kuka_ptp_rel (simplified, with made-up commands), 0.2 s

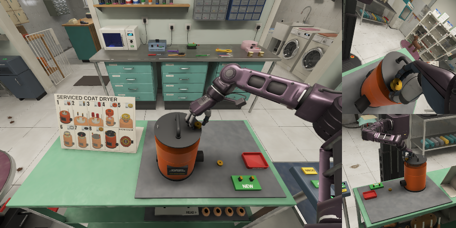R joints 99 48 -98 89 129 -71 -66, 484 -136 282, 0 -1 -100, -18 98 -1, 34, tips 13 16 104, 20 62 105, 5 63 106, -8 34 54, -18 33 48. Torso joints 743. Base. Camera 137 -8 651, 74 -6 -66, -8 -100 0

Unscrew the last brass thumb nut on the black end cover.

PTP_REL {A1 6.05, A2 4.49, A3 -7.31, A4 10.87, A5 -11.03, A6 14.96, A7 28.44}
GRIP(34.1)
SET_ring({ring_x 0.0, ring_y -0.3, ring_z 1.0})
SET_little({little_x 0.9, little_y 0.0, little_z 1.8})
